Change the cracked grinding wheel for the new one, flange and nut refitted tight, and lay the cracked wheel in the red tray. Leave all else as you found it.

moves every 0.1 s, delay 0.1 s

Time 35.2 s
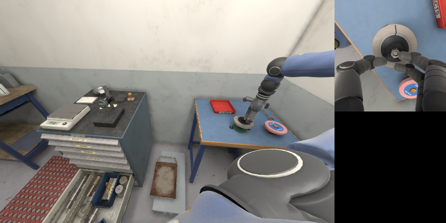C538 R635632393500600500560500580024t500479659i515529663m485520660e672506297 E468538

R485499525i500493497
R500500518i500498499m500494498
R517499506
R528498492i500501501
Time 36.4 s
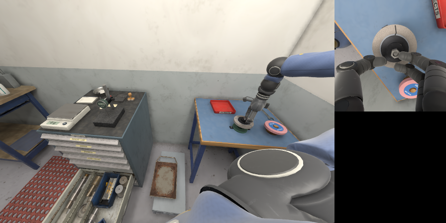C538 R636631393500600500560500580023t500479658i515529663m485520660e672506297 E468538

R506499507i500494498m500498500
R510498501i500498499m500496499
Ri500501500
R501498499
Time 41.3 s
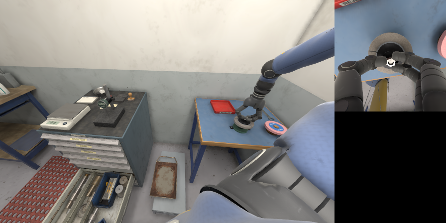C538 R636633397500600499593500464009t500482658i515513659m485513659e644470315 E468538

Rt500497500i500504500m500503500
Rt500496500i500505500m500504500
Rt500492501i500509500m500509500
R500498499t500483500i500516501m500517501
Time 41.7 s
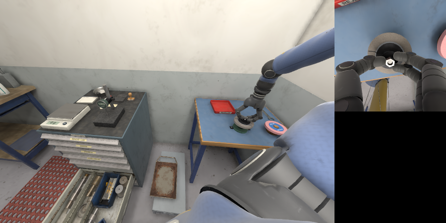C538 R636633397500600499593500464016t500478659i515517659m485516659e644470315 E468538

Rt500485502i500516502m500517502
R500501499t500488502m500512501
R500505499t500497500
R500506499t500501499
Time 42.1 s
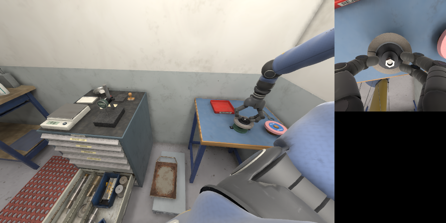C538 R636634397500600499593500464049t500462661i515533661m485534661e644470315 E468538

R499505499i500501500
R499502498
R499500498
Ri500501500
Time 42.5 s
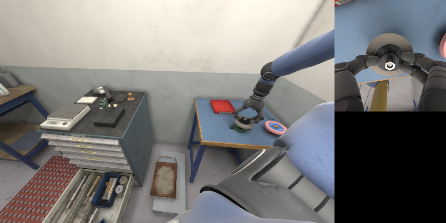C538 R636636397500600499593499463049t500463659i515534661m485535661e645472316 E468538

hold
Rt500504500i500496500m500496500
Rt500505500i500495500m500495500
R500500499
R500501499i500501500m500495500
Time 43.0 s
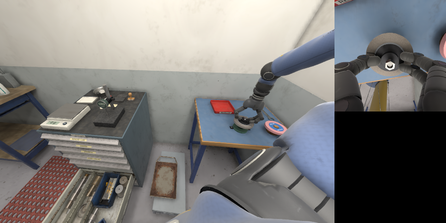C538 R636636397500600499593500463042t500467659i515531660m485532660e645472316 E468538

Ri500502500m500495500
Rm500495500
R500501498t500501500m500495500
Rt500507497i500494498m500495498
Rt500515494i500488496m500490496
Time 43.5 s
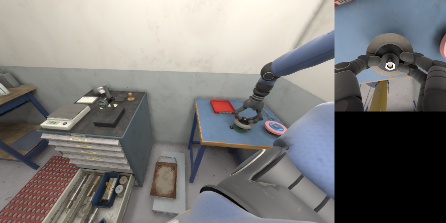C538 R636636397500600500593500464040t500467659i515532660m485527660e645472316 E468538

R500501499t500520491i500484494m500486493
Ri500489496m500485494
Rt500519492i500488496m500484494
hold
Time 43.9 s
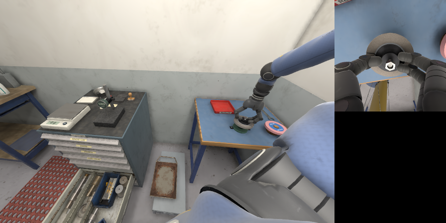C538 R636637397500600499593499464034t500470658i515526658m485527660e645472317 E468538

R500496498m500483493
R500491498
R500486499
R500481499
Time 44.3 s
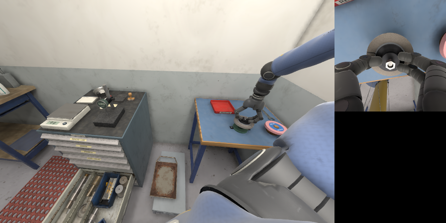C538 R636635396500600499593499464034t500471658i515526659m485527660e644471316 E468538

R500477498i500487494
R499475498
R489478497
R477483497
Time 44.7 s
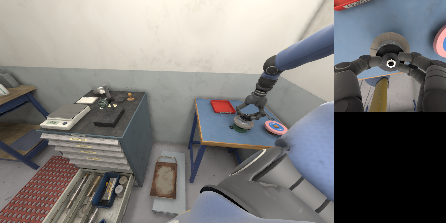C538 R635627396500600500593500463034t500471658i515527660m485527660e642467312 E468538

R466489495
R460494495
R458497494
R458498494
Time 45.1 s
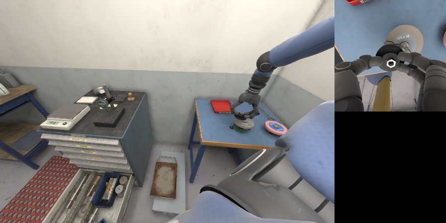C538 R621624395501600499593499463034t500471658i515527660m485527660e640464312 E468538

R458497494
R458498494
R458500494
R459504494
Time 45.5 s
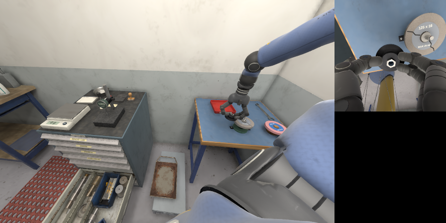C538 R604624393501600500593499463033t500471658i515527660m485527660e638464316 E468538

R466514495
R477524496
R488532498
R496534498
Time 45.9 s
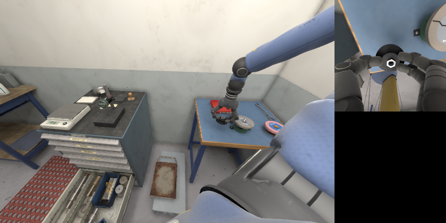C538 R592632392501600499593499463033t500471658i515527660m485527660e638469325 E468538

R499535498e508528523
R499534498e507528522
R499530499e507527519
R499525499i500486493e507525515
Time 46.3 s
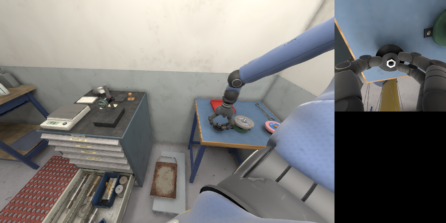C538 R591648391500600499593499463033t500471658i515527660m485527660e641480334 E468538

R500517498e504518511
R500510498
hold
hold
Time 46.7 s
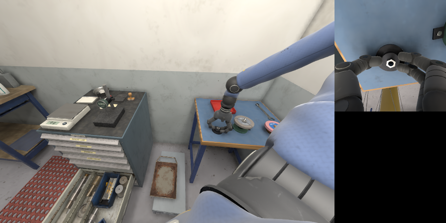C538 R591655391500600499593500463034t500471658i515527659m485527660e642487339 E468538

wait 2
R500500499t500509497i500493497m500491497
Rt500501500i500499500m500499500
Rt500499500i500501500m500501500
R500498499t500497500i500503500m500503500
R500491498t500496500i500504500m500504500
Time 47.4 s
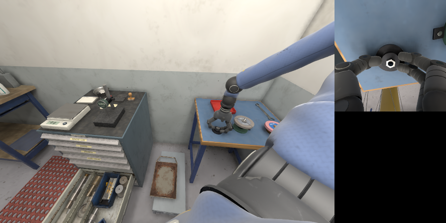C538 R591655392500600499593499463036t500469659i515527659m485528660e642487339 E468538

R500482498t500494502i500508504m500509503
R499470499t500491509i500516517m500516515
R499463499t500482516i500520517m500520516
R500459499t500475515i500525512m500523512
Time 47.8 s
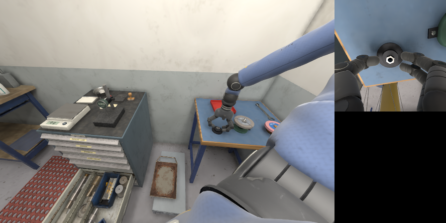C538 R591649391500600499593500463053t500462662i515537666m485538666e641482335 E468538

R503459499501501500500t500472508i500525504m500523504
R511458499503502498500t500473502i500526501m500526501
R521458499505503497500t500479500i500520500m500521500e494470466
R534465499508505495500
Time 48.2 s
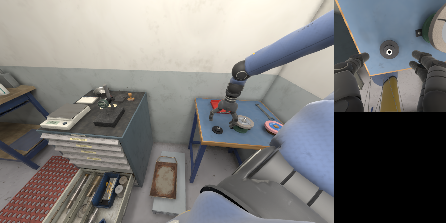C538 R593632391501600502593500462117t500429677i515569679m485568678e639470324 E468538

R545474500511506493500
R552483500513507492500
R554487500514508492500i500501500
R552490499513507493500
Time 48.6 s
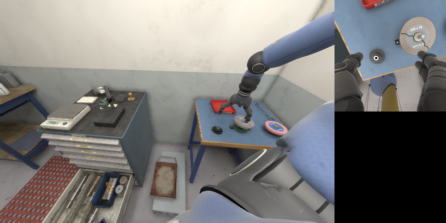C538 R611621393510598516589498455140t500418677i515580678m485581678e639461308 E468538

R548491499513507493500
R537493499510505495500e517509476
R524494499507503496500e523517480
R512497500504502497500e518516489
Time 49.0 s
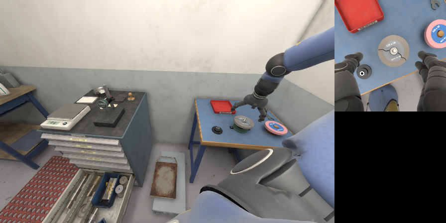C538 R630618393520593531584500446141t500417677i515581678m485581678e644460294 E468538

Re507507500
hold
hold
R499498499500500500500
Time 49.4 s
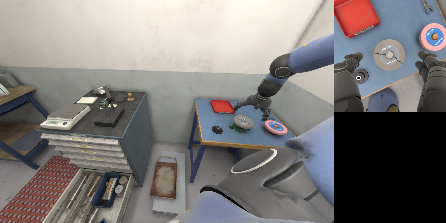C538 R634617394523591534583500445141t500417677i515581678m485581678e647463291 E468538

hold
R500503499t500501500
R500512500t500510502i500493502m500493502
R501522502t500503500i500497500m500497500
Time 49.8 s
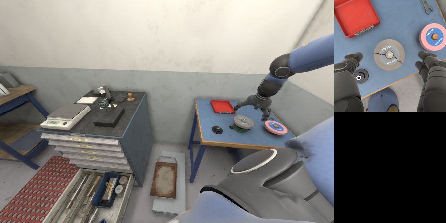C538 R634618394523591533583500445141t500418677i515581678m485581678e648464292 E468538

R502530504t500507501i500495501m500494501
R502532503t500518502i500486502m500486502
R501528502t500499500i500499500m500499500
R501521501t500508501i500492501m500493501
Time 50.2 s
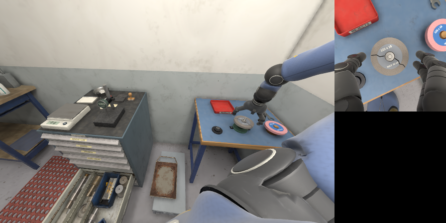C538 R635629395522592533583500445122t500429679i515573680m485572680e652471299 E468538

R500516501t500489497i500507498m500508498
R500510501m500506498
R500505500t500492498m500507498
R500500499t500497499m500503499
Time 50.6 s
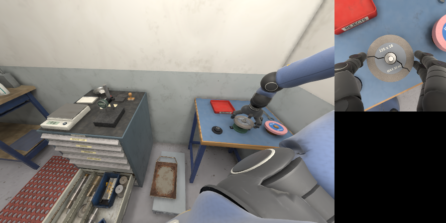C538 R635637396523592533583500445127t500424677i515574679m485574679e654476304 E468538

hold
Rt500501500
hold
Rt500506500i500497500m500496500
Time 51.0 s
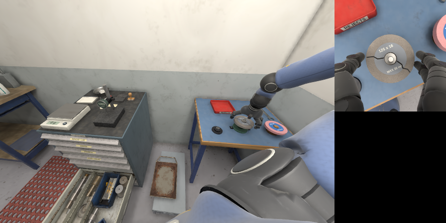C538 R635638396523591533583500445132t500422676i515576678m485577678e654477305 E468538

Ri500496500m500495500
R500498499500499500500m500495500
Rt500502500i500496500m500495500
R500498499500500500500i500496500m500495500
Rt500502500i500496500m500495500
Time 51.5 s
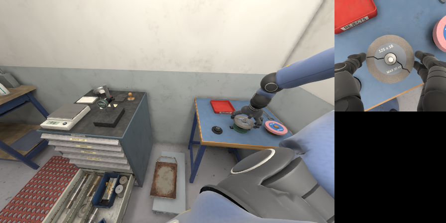C538 R635638396522592534584500445121t500428676i515571678m485571678e654477304 E468538

Rt500497500i500496500m500500501
Ri500496500
Rt500506501m500495501
Rt500521502i500487501m500484501
Rt500533500i500477501m500475500
Rt500536499i500473500m500472499
Ri500472500m500471499
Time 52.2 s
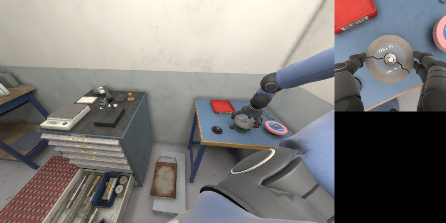C538 R635638396522592533584500445115t500430677i515567678m485568678e654477304 E468538

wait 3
R499497499
R499492499
R499485499
R499477498
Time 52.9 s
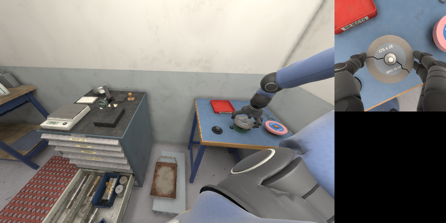C538 R635637396522592533584500445115t500430677i515567678m485568678e654476304 E468538

R499472499
R498468506500501500500
R496469516500502500500
R494481532500504500500
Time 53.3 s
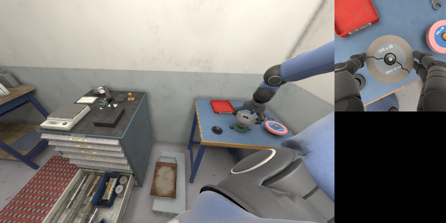C538 R635627397523592533583500445115t500430677i515567678m485568678e651470299 E468538

R492494545500505500500
R492501552500506500500
R491500552500506500500
R490499551501506500500
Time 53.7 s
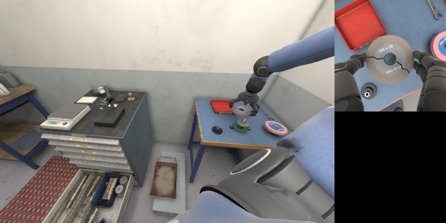C538 R632624414525592531579499439115t500430677i515567678m485568678e649474312 E468538

R490498550501506500500
R491498550501506499500
R491498550501505499500
R491499547501505500500e494533539
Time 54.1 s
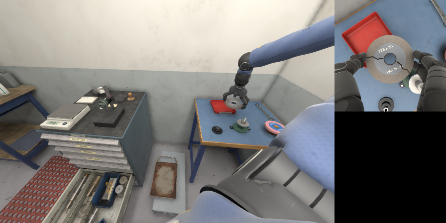C538 R629624436527592528574499432115t500430677i515567678m485568678e646483330 E468538

R492499544501505500500e497536536
R493504538501504500500e503545532
R494511531501503499500e507553529
R495519525501503499500e508556525
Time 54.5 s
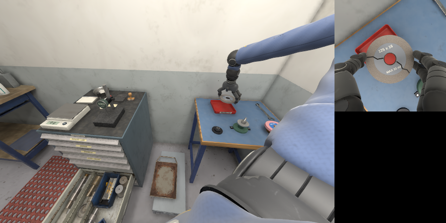C538 R626626454529592526569499427115t500430677i515566678m485567678e644496344 E468538

R497524515e504542519
R498528505
R499524499
R498517498
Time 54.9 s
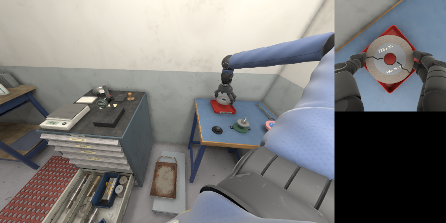C538 R625637462531592525566498425115t500430677i515566678m485567678e645512352 E468538

R499509498
hold
hold
hold
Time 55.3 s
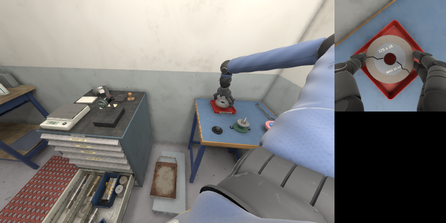C538 R625642462531592526567499425115t500430677i515566678m485567678e645515353 E468538

hold
hold
hold
R499496497
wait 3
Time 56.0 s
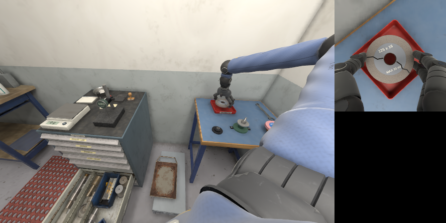C538 R624642462531592526567499425115t500430677i515566678m485567678e645515353 E468538

R500497499499500502500
R500499498498501504500
R501502498497501505500
R501505497496501505500
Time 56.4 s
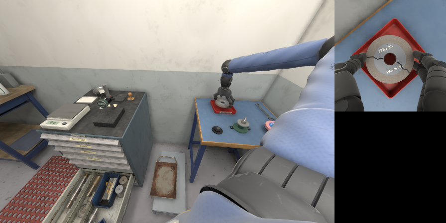C538 R624643461527593524566500425115t500430677i515566678m485567678e646516353 E468538

R501508498497500504500
R500511498
R500509498
R499505498
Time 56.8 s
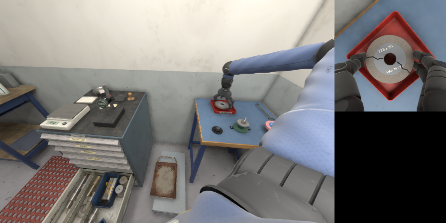C538 R625648461523595520566500425115t500430677i515566678m485567678e646519353 E468538

R499500498500500500500
hold
hold
hold
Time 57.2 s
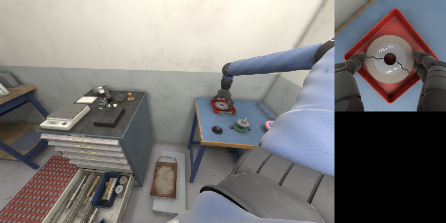C538 R625649461523595520566500425115t500430677i515566678m485567678e646520354 E468538

R500498498t500527500i500480500m500478500
Rt500509501i500493501m500492501
Rt500499500i500501500m500501500
Rt500498500i500502500m500502500
Rt500497500i500503500m500503500
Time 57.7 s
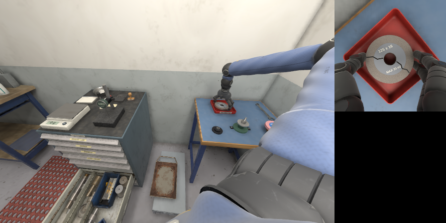C538 R625650461523595520566500425118t500428677i515568678m485569678e646520354 E468538

R499497498t500496500i500505500m500504500
R500493498t500493500i500509500m500508500
R500487498t500495500m500506500
R500479498
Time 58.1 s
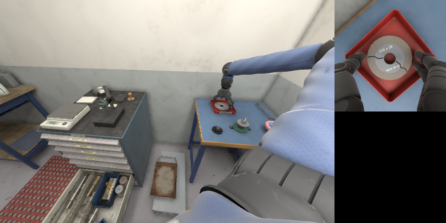C538 R625648461523595520566500425131t500422677i515575679m485575678e646519354 E468538

R500475498
R500477499
R500483499t500501500
R500490499
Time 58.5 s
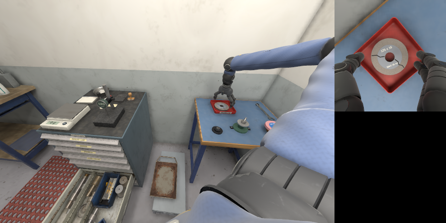C538 R625640461523595521566500425134t500420677i515577679m485577678e647516352 E468538

R500495498
hold
hold
R499489499t500496500i500504500m500504500
R500479498e500497499
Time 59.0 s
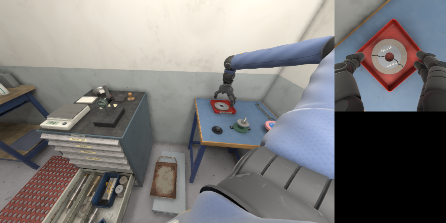C538 R625638461523595520566500425133t500421677i515577679m485577678e647514351 E468538

R502466494e503493493
R507460489e505487487
R513468482501500499500e504478483
R518479476e501469480
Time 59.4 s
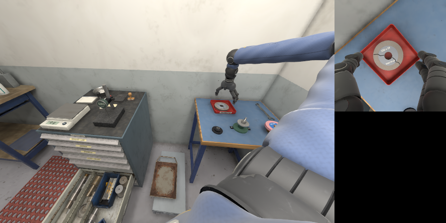C538 R626627460523595521566500425142t500417677i515581678m485581678e648510347 E468538

R520488472501500498500e498466480
R524492468e498465476
R527496464501501498500e505475472
R531498460501501498500e512484468
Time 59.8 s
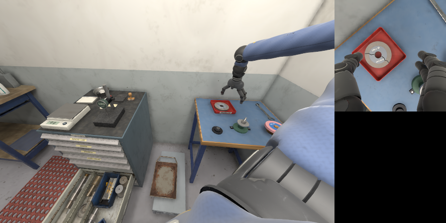C538 R634621449525594522566500425142t500417677i515581678m485581678e649495336 E468538

R533499458501500498500e514487465
R535499456502500498500e512485463
R534499455502500498500
R534499455501500498500
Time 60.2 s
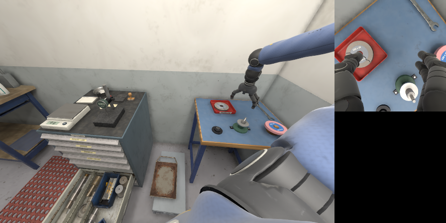C538 R648622433528593525566500425142t500417677i515581678m485581678e653486321 E468538

R535499455501500498500
R535499455501500498500
R534499455502500497500
R534500454
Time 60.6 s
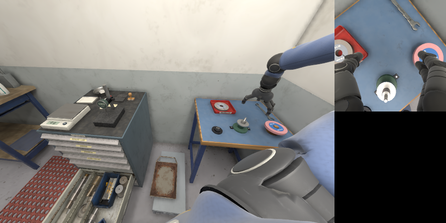C538 R663622415530591527566500425142t500417677i515581678m485581678e656479304 E468538

R534499455502500498500
R534499456502500498500
R532499458501500498500
R526499466501501498500e504499474
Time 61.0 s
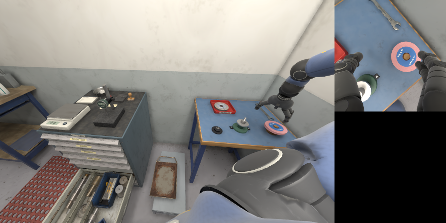C538 R677622397533589530566500425142t500417677i515581678m485581678e656473287 E468538

R519499475
R510499486
R504499494500500499500
hold
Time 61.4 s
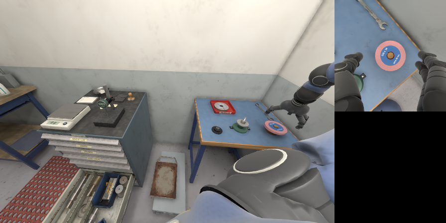C538 R686622386535589531566500425142t500417677i515581678m485581678e656471278 E468538

hold
hold
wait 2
R499499500
hold
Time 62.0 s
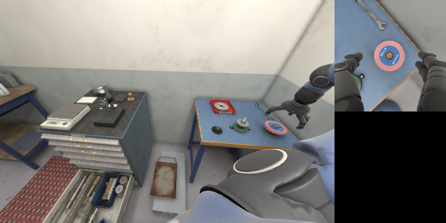C538 R686622386536588531566500425142t500417677i515581678m485581678e656471278 E468538

hold
R499498500
hold
R499499500t500505500i500497500m500497500
R499505500i500496500m500496500
R500512501
